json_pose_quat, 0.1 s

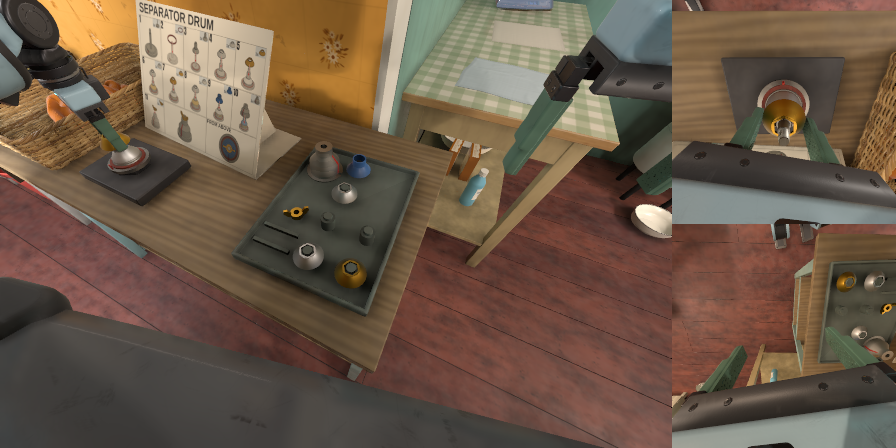R 431 -170 280, 0 0 -100, 0 100 0, 110. L 561 594 102, 0 1 -100, 46 89 1, 56. Base. Camera 205 16 440, 57 13 -81, 22 -98 0
{"right": {"position": [0.431, -0.170, 0.280], "rotation": [0.000, 0.000, 1.000, 0.000], "gripper": 0.110}, "left": {"position": [0.561, 0.594, 0.102], "rotation": [0.001, 0.237, 0.971, 0.004], "gripper": 0.056}, "base": [0.000, 0.000, 0.000]}

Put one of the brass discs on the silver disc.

{"left": {"position": [0.561, 0.594, 0.096], "gripper": 0.051}}
